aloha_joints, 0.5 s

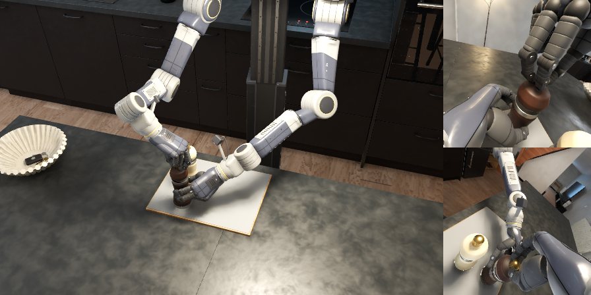R joints 31 46 -31 67 60 -103 -77, 525 -211 1097, 0 -1 -100, 7 100 -1, 13, tips 15 31 124, 24 59 125, 6 60 125, -10 40 59, -21 40 54. L joints -7 37 -53 44 92 -20 -1, 526 -207 993, -21 -80 -56, -97 25 0, 40, tips 16 -20 124, 24 -75 125, 6 -75 125, -10 -43 56, -22 -42 51. Torso joints 799. Base. Camera 1462 131 2014, -74 -16 -66, -18 98 -3
[-0.130, 0.654, -0.918, 0.775, 1.600, -0.341, -0.013, 0.42, 0.016, -0.020, 0.124, 0.024, -0.075, 0.125, 0.006, -0.075, 0.125, -0.010, -0.043, 0.056, -0.022, -0.042, 0.051, 0.541, 0.799, -0.533, 1.176, 1.047, -1.789, -1.348, 0.14, 0.015, 0.031, 0.124, 0.024, 0.059, 0.125, 0.006, 0.060, 0.125, -0.010, 0.040, 0.059, -0.021, 0.040, 0.054, 0.799, 0.000, 0.000, 0.000]

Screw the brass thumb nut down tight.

[-0.132, 0.656, -0.915, 0.770, 1.604, -0.344, -0.015, 0.26, 0.018, -0.053, 0.113, 0.022, -0.059, 0.122, 0.006, -0.058, 0.119, -0.010, -0.042, 0.056, -0.021, -0.041, 0.051, 0.546, 0.458, -0.477, 1.674, 0.501, -1.485, -0.394, 0.00, 0.016, 0.041, 0.121, 0.023, 0.054, 0.123, 0.005, 0.053, 0.122, -0.010, 0.042, 0.056, -0.021, 0.041, 0.052, 0.799, 0.000, 0.000, 0.000]
